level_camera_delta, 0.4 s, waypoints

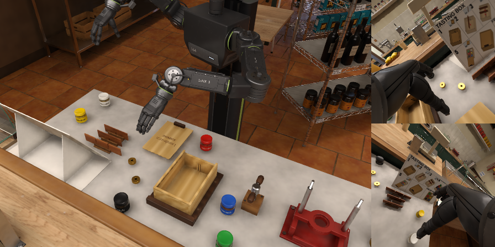R -308 524 1158, 0 100 0, -72 0 -70, 81, tips 13 -10 103, 18 89 104, 3 90 105, -11 90 102, -24 88 86. L -134 724 872, -17 98 3, 59 8 80, 81, tips 13 10 103, 18 -89 104, 3 -90 105, -11 -90 102, -24 -88 86. Base. Camera 1712, 0 64 77, 100 -1 0

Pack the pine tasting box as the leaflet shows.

R496501502500500500500 L497500502499500500500 B523428498
